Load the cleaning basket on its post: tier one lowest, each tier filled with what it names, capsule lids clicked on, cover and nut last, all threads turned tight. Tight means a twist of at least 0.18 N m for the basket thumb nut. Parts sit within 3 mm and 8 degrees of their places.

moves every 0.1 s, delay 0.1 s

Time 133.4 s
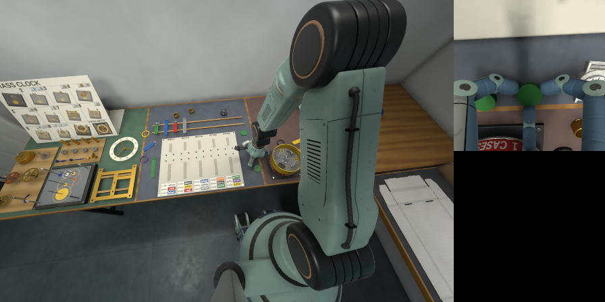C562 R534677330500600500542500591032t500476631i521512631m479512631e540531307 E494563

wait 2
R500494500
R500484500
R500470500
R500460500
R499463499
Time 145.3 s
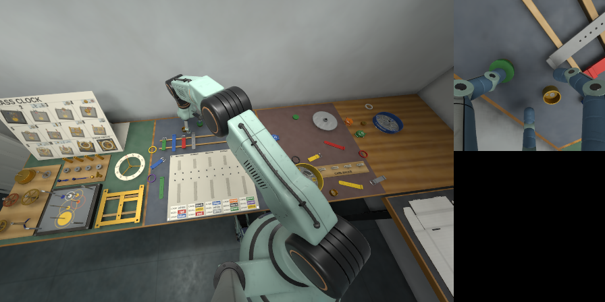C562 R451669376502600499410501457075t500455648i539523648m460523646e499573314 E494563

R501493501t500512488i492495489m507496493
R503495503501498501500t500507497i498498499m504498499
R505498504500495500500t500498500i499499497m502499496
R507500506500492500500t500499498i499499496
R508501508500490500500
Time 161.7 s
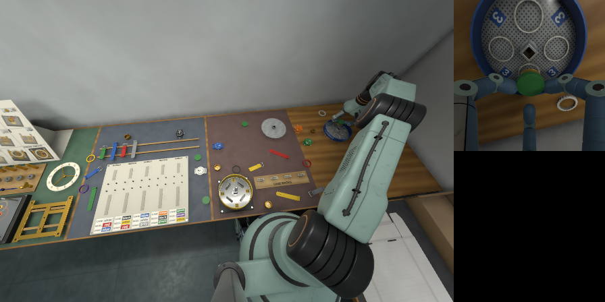C562 R657668384500600504432497573036t500475632i524515633m478513631e606580316 E494563

R501509502499500499500t500496500i503501500m497502500
R500508501t500495500i504502501m496502500
R500507501
R500505500t500497500i501500500m497501501
Rm498501501
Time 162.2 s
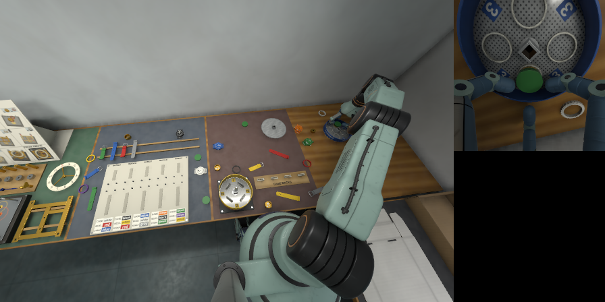C562 R657673385501600502432499573045t500470633i527517634m475515631e606587316 E494563

R500500500i500499499m498501501
R500501500m499501501
R500502500
R500503500
hold
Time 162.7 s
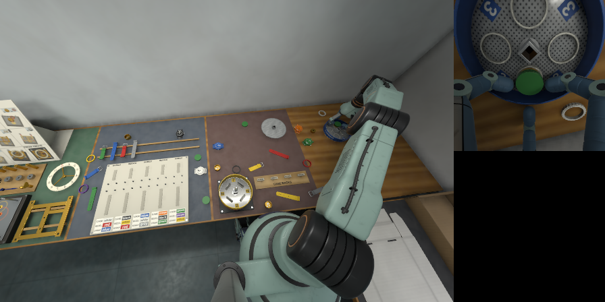C562 R657674385501600502432499573047t500468633i527516633m473516632e606588316 E494563

R500501500
hold
hold
hold
R499490499499500501500t500501500i498499499m502499499
R496480499498499501500t500502500i497498499m503498499
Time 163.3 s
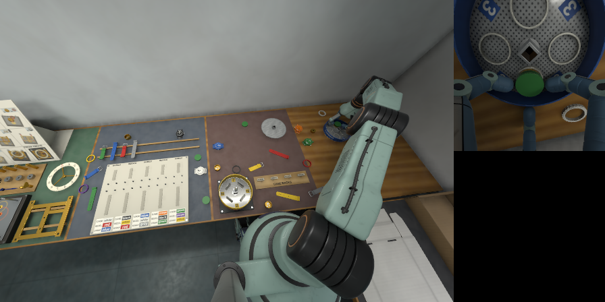C562 R657674385501600502432499573047t500468633i527516633m473516633e606588316 E494563

R486479497498498500500t500501500i499499499m501499499
R474484493499497500500t500501499i498498499m502499499
R461488490500496500500t500501500i500500501m500500501
R452491487500495500500t500500501i498499500m502499500
R448494485499494501500t500501500
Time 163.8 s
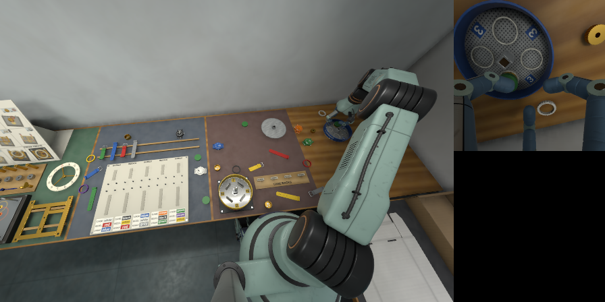C562 R644665381501600501428500569043t500470632i525514632m475515632e600569316 E494563

R446495484499493501500i501500501m500500501
R446497485499492501500i501501501
R446498485499492500500
R447499485499492500500
R447499486500491501500
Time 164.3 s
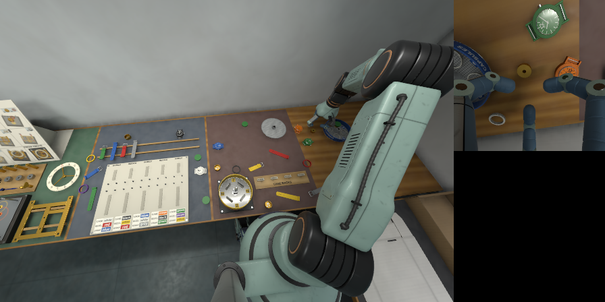C562 R615663373501600500419501559042t500471632i525514633m475514633e584547314 E494563

R447499486500491501500
R447499485499491501500
R447499485499490501500
R446499485500490500500
R447499486500490500500
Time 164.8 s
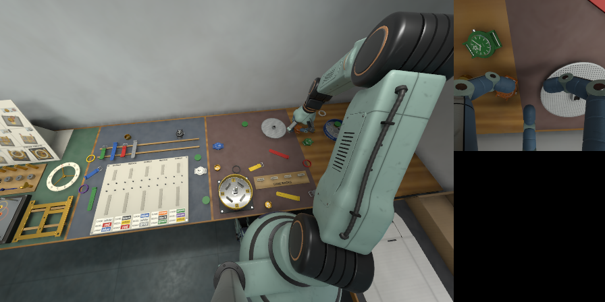C562 R586662364500600500410500543042t500471632i525515633m475514633e569536310 E494563

R448499486499490501500
R446499486499490501500
R446499486500491501500
R446500485500490501500
R447502485500490500500
